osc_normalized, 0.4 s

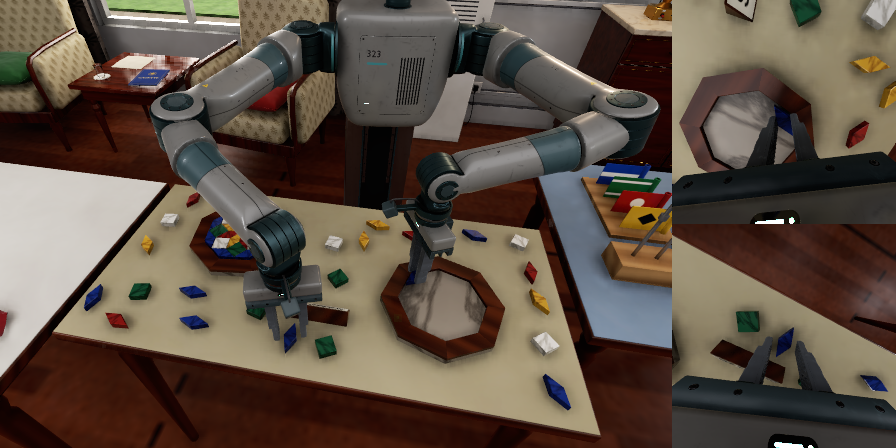R 714 -236 34, 0 0 -100, 15 -99 0, 41. L 570 35 45, 0 0 -100, -96 -27 0, 23. Base. Camera 1112 -145 695, -73 0 -68, -1 100 1

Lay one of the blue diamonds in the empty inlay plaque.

[-0.005, -0.002, -0.033, 0.000, 0.000, 0.000, 0.36, -0.007, -0.008, -0.021, 0.000, 0.000, 0.000, 0.99, 0.000, 0.000, 0.000]
